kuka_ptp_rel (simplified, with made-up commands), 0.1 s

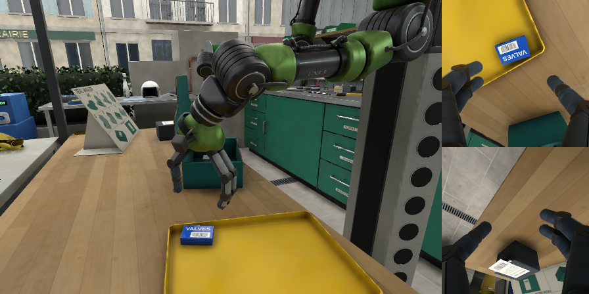R joints 4 4 85 -42 -100 -64, 486 -335 123, 14 -13 -98, 50 87 -4, 65, tips 0 -42 146, 12 41 147, -12 40 146. L joints 20 0 86 35 -60 118, 511 319 94, 5 1 -100, 86 -50 4, 87, tips 0 53 145, 12 -51 147, -12 -52 147. Torso joints 808. Base. Camera 491 754 316, -5 -96 -29, -100 5 -2

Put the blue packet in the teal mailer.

R: GRIP(65.3)
L: PTP_REL {A1 -0.05, A2 0.62, A3 -0.91, A4 -3.42, A5 1.88, A6 6.41}
L: GRIP(87.8)
